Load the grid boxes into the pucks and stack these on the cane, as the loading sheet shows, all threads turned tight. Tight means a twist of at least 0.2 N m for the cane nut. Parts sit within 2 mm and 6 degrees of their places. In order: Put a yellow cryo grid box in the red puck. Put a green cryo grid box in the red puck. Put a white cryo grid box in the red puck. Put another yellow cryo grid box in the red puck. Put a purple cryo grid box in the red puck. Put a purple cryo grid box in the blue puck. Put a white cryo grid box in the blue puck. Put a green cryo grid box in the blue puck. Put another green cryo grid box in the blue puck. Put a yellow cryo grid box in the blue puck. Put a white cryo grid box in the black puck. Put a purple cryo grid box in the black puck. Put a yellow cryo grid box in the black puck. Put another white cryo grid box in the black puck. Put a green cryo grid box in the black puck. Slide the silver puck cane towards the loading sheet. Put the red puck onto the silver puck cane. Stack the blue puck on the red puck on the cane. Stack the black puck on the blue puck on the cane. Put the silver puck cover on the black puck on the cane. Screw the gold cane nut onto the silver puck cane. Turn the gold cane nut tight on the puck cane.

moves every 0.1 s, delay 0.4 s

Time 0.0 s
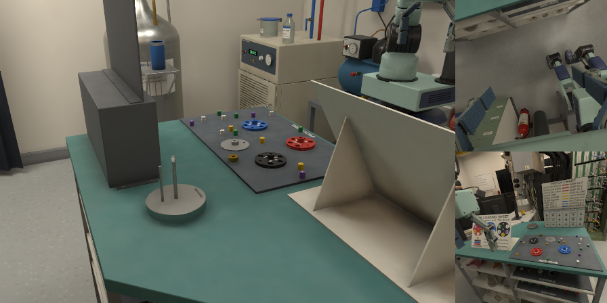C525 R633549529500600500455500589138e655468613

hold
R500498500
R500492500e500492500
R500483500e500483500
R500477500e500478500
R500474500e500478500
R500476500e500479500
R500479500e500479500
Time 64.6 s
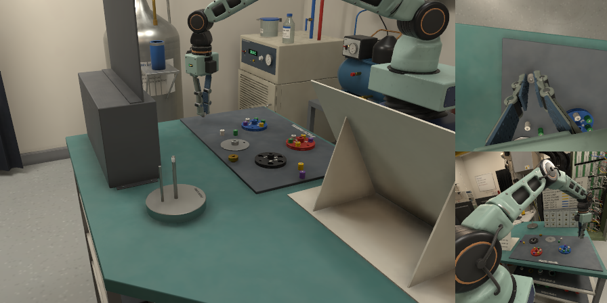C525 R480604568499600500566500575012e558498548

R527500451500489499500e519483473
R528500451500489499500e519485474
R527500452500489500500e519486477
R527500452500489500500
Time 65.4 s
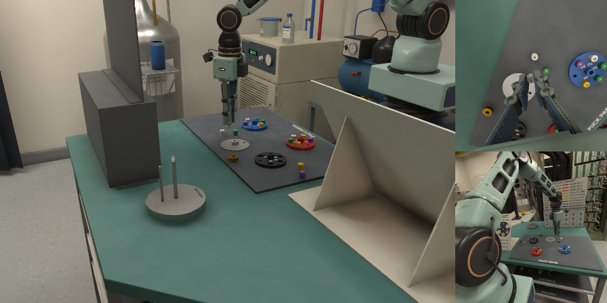C525 R501600529499600500540500592012e574481529

R526503455500489500500
R519506464500490500500
R513508477500490500500
R505506490499494499500
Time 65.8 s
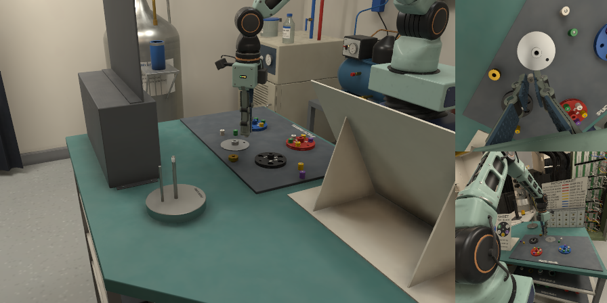C525 R514600508500600500524500597012e582477521

R502502497499498499500
hold
hold
R500506501
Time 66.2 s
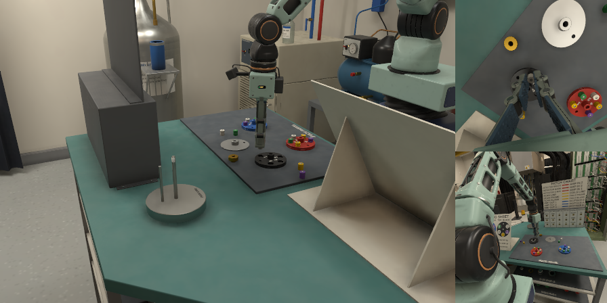C525 R521603495500600500509500600012e586477514

R500512502
R500514502
R500511501500500501500
R500507500
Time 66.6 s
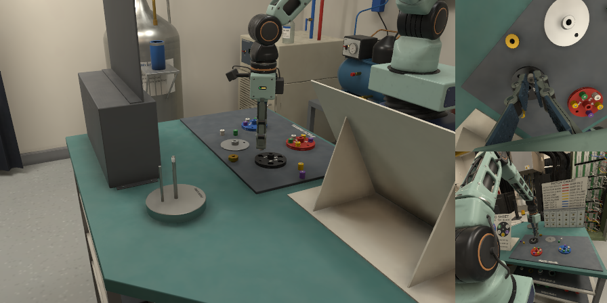C525 R521604495500600500509500600012e586477515

R500505500500500500510
R499504500500500500508
hold
hold
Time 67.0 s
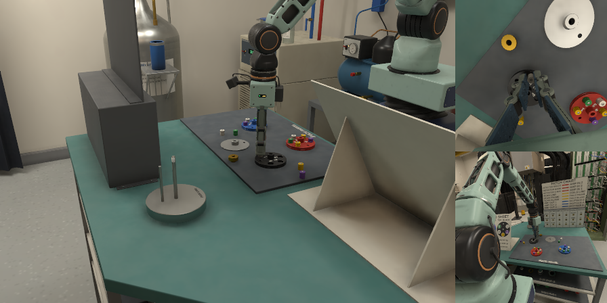C525 R522609495500600500509500600012e584479514

hold
hold
R500492500500499500500
R500484500500496501508
R501484499500486502500
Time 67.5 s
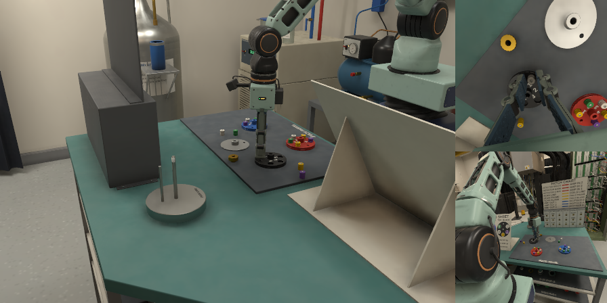C525 R521610495500600500509500600021e584480514

R503489497500477503500
R505492494500473504500
R506493492500472504500
R508495491499472504500
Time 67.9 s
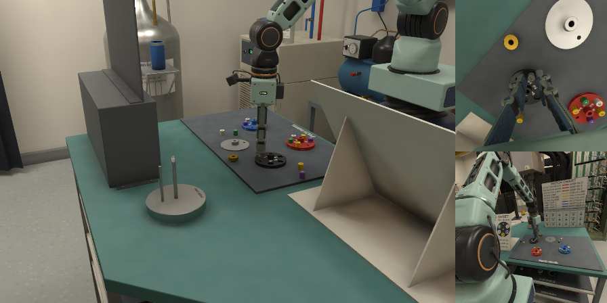C525 R521605495499600500504500600024e585478515

R508497490498472504500
R508497490498472503500
R509498489498472503500
R509499489497472503500
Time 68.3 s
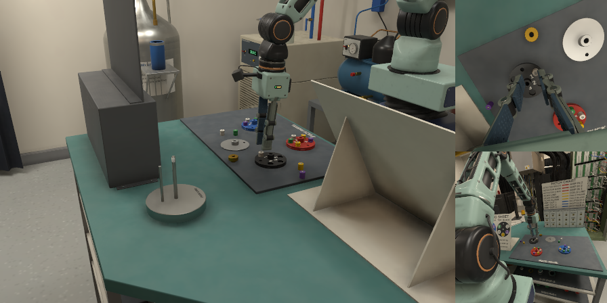C525 R523602492493600498464500593029e588472518

R509500489496472502500
R509500490496472502500
R509500490496472502500
R510500489496472501500
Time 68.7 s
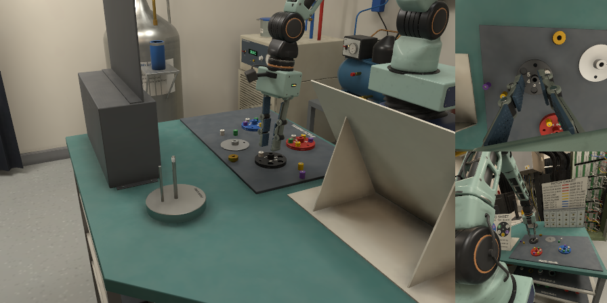C525 R527601488490599491429500570029e589469523

R509501489496472501500
R509501489496471500500e488505516
R510500490496472500500
R510500489495472499500
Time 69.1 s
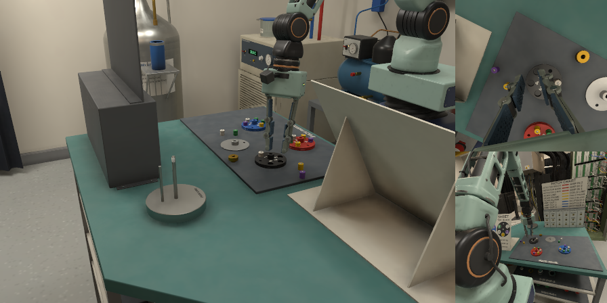C525 R532601483494598480405500530029e584468533

R510501489495472499500
R513502485496477499500
R518504480498484499500
R518506480499492499500
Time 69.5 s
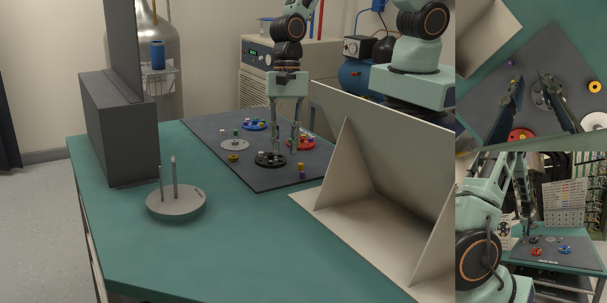C525 R536601478503596473401500488029e579471540

R513508485
R506506493
R502503498
hold
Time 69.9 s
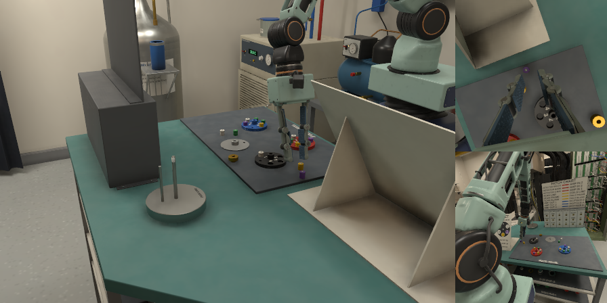C525 R542602472511595472407500464029e576474541

hold
R501506499
R502511499
R501512500
R500510501500500500479
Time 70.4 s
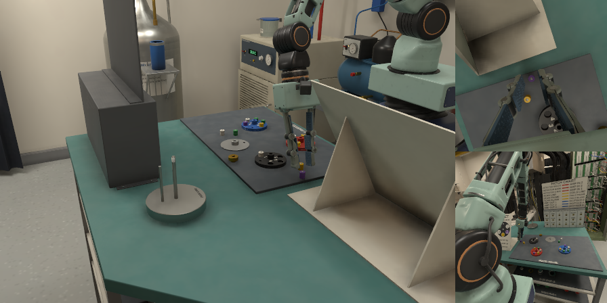C525 R544604469512595471407500463029e575475538

R500507500
hold
hold
R500500501
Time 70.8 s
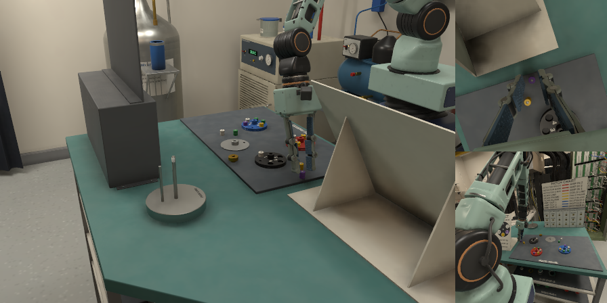C525 R545608469512595471407500464029e573478537

hold
R500500500500500500495
R500500500
hold
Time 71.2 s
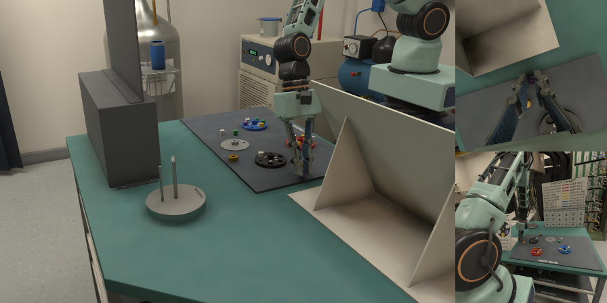C525 R545609468512595471407500464013e573478537

hold
R500492500
R499483502
R495478511500504500500
R490479520500508500500
R486486527500515500500
R485493529500520500500
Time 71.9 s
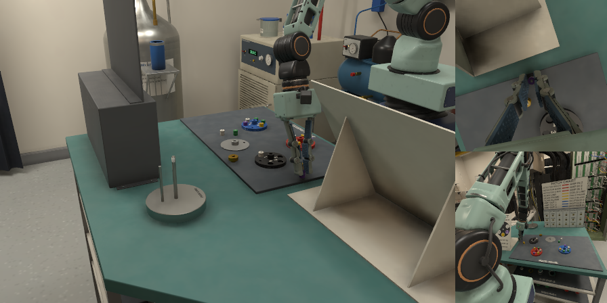C525 R545608469512595471407500464013e573477537

R485498530500523500500
R485500529500523500500
R484501529500523500500
R484501529501522500500
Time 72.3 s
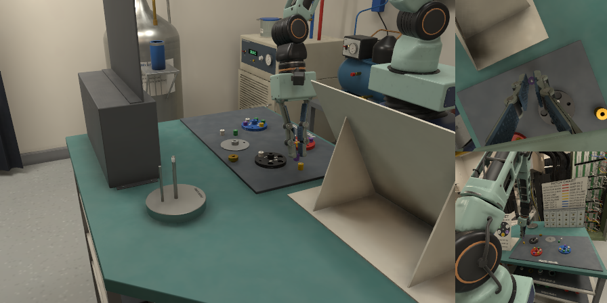C525 R540600478506595470402500480013e579469544

R487502526501522500500
R489504521500523500500
R492506514500523500500
R495506509500521500500
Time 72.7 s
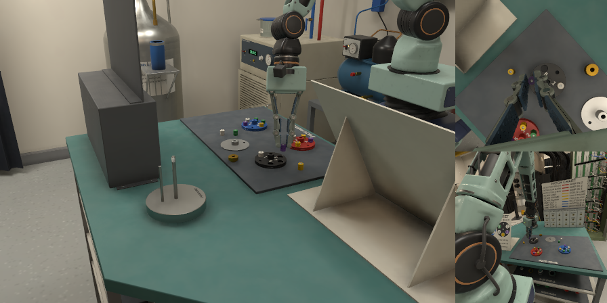C525 R533600490495595469401500514013e582466548

R498504503501513501500
hold
hold
hold
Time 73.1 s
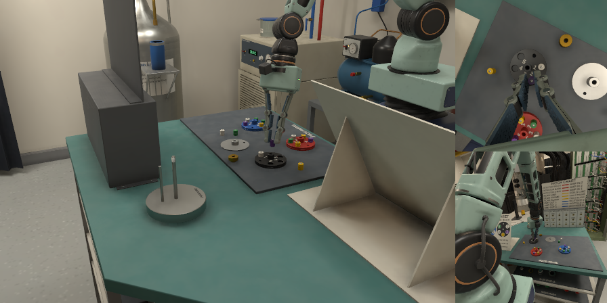C525 R529602499486595472411501546013e584465546

R500505499
R500511499
R500512499
R500510500499500500500
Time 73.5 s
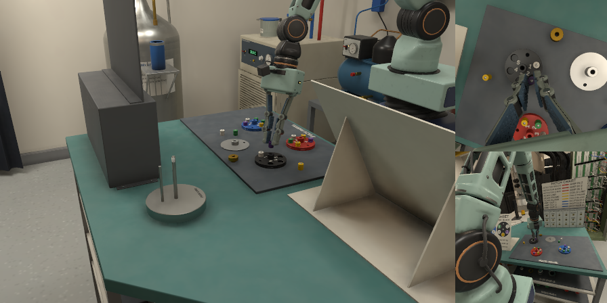C525 R529603499483595474415499553013e585464544

R500507500
R500505500500500500510
R500503500500500500508
hold
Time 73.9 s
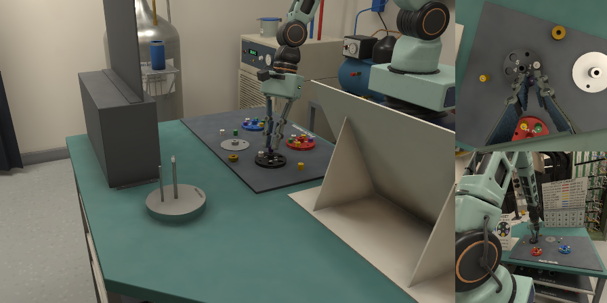C525 R528606499483595474415500553013e582467544

hold
hold
hold
R500492500
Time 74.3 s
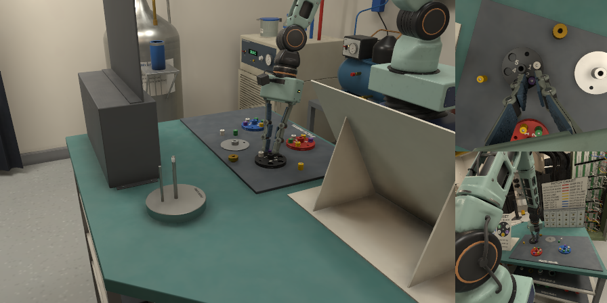C525 R529608499483595474415500553021e580468544

R501483499501502499508
R504476495503510498500
R509475489505517496500
R516481480506521495500
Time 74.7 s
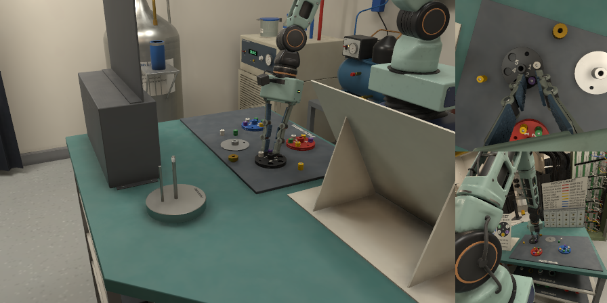C525 R529607499484595473415500553021e581467544

R522488474506522494500
R524497472506522494500
R524502471506522493500
R521509475505522493500e513513462
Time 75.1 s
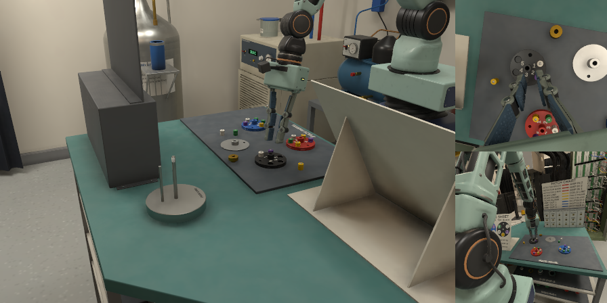C525 R531599496484597481426501567021e590462537

R516514480504521493500e506516468
R510515488503521492500e498517477
R505513495502520492500e494516485
R501507499501512496500e495509493
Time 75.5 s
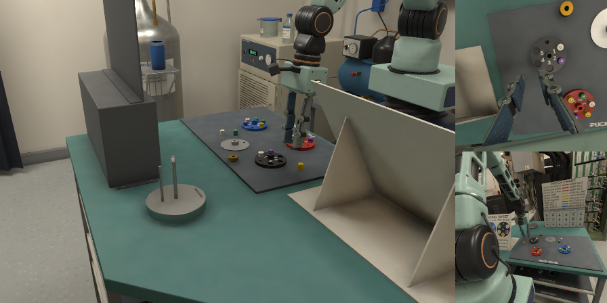C525 R543598483491599495455500589029e602464515

R501502500500504499500e498502498
R501500500
hold
hold
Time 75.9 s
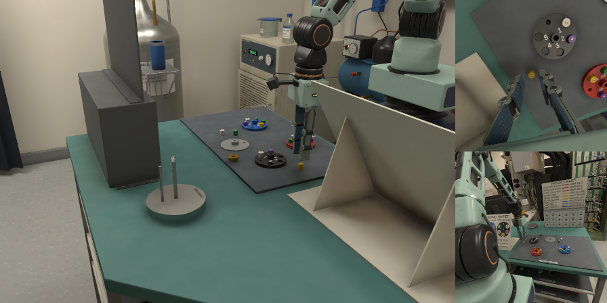C525 R546604479500600500479500598029e601470508

hold
R500507501
R500514501
R500516501
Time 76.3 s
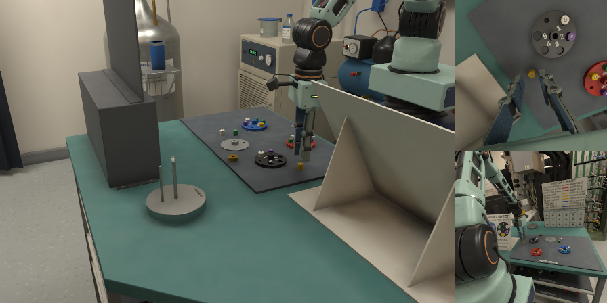C525 R546604479500600500480500598029e601470507

R500512500500500500478
R500507500
R500503499
hold
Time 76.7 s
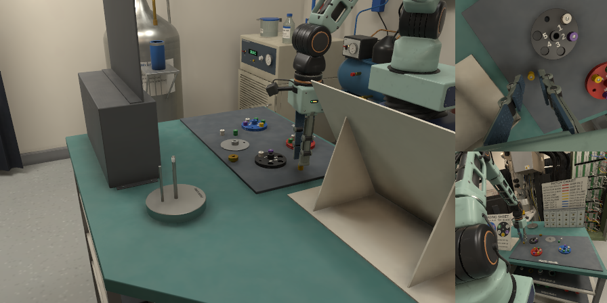C525 R546608480500600500480500598029e599472507

hold
R500500500
hold
hold
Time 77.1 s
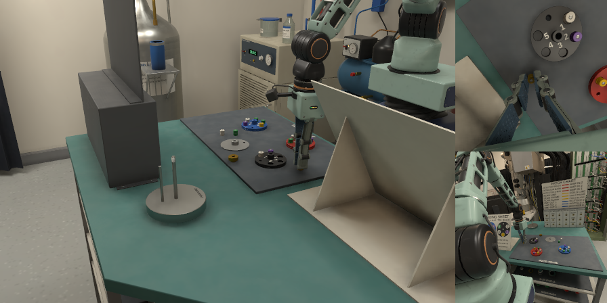C525 R546610480500600500480500598013e598474506

R500492500
R499484501500501500500
R493477509500504500500
R486476519500506500500
R479485527500508499500
R476497530500508499500
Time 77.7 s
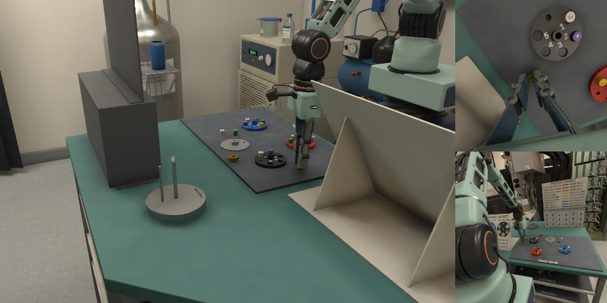C525 R546608480500600500480500598012e599472507

R480505524500508500500
R488508515500507501500
R496506506500504501500
hold
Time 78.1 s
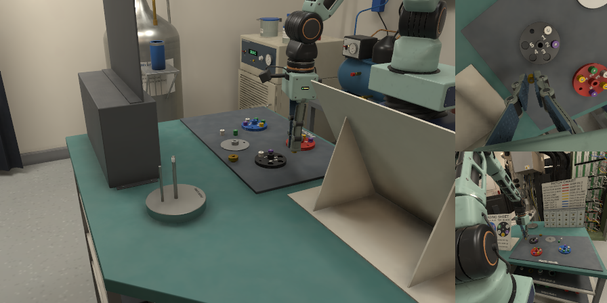C525 R539600488500600500490500599012e597469512

hold
R500500500
R500501500
R500506501
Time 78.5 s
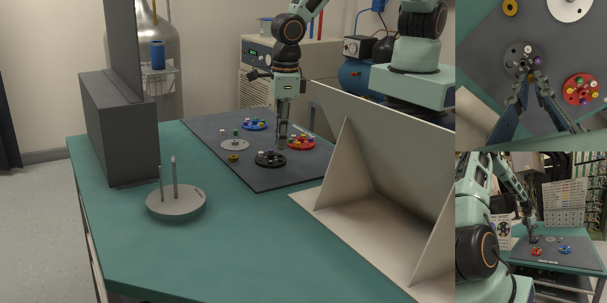C525 R534603494500600500498500600012e594471513

R499512501
R499513501
R500511500
R500508500
R500506500500500500510
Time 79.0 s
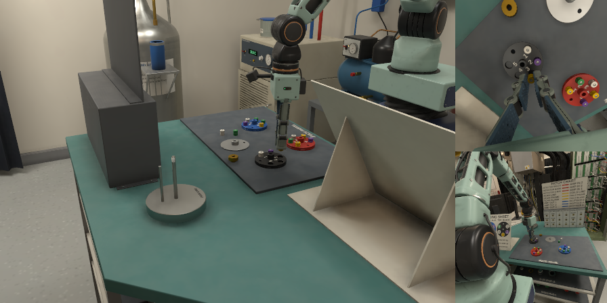C525 R534605494500600500498500600012e593472512

R500503500500500500508
hold
hold
hold
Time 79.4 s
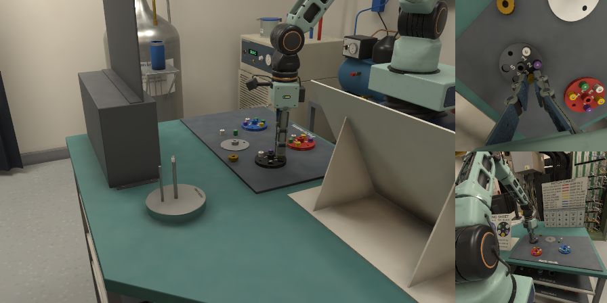C525 R534609494500600500498500600012e592474512

hold
R500490500500499500500
R497480503500497500508
R487478515500490500500
R475483529500484500500
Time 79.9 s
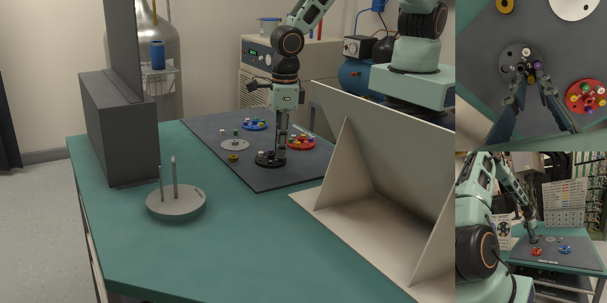C525 R534610494500600500498500600021e591474512

R468491537500481499500
R466497538501481499500
R465500539501481500500e477510520
R465500540500480500500e477510522
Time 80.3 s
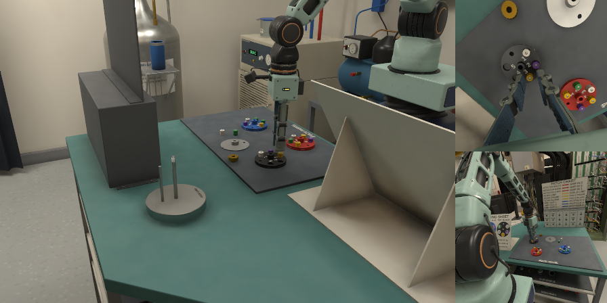C525 R532603497499600500491500600028e592471515

R465500541500480500500
R466500539500481500500
R466502538500481500500
R468504536500481501500
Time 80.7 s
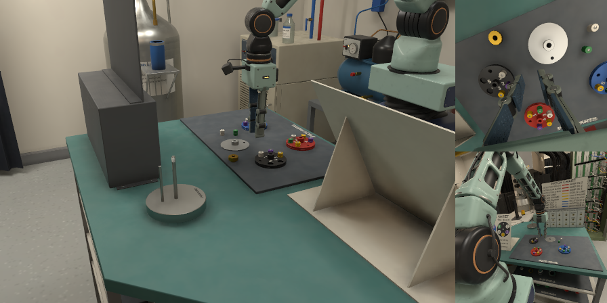C525 R517601513500600500463500593029e583473525

R476507528500481501500
R485509516500482501500
R493506507500489501500
hold
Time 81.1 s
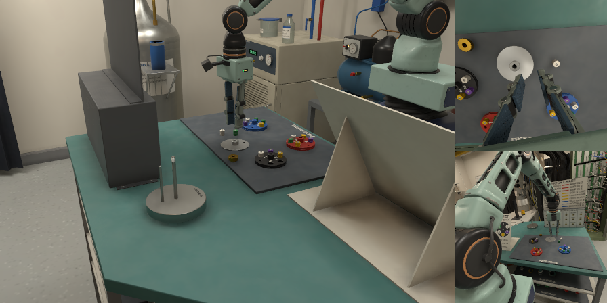C525 R500601532501600500435501576029e570480539

hold
R501500499501500500500
hold
hold
